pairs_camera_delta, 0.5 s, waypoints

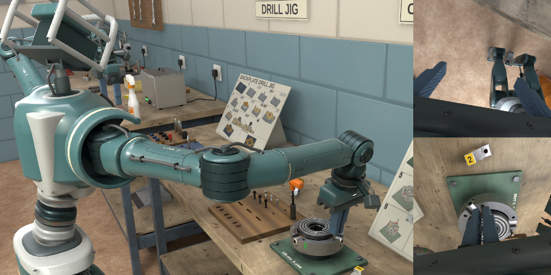R 294 206 1006, -4 88 47, -84 22 -49, 5. L -327 -133 1524, 8 95 31, 56 21 -80, 110. Base. Camera 628, -7 -95 -31

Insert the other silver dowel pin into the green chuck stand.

R: position x=+0 y=+8 z=+2 rotation rx=+0.3 ry=+0.0 rz=-0.2 grip=-5 | L: position x=+0 y=+0 z=+0 | base forward=+0 left=+0 turn_left=+0.0
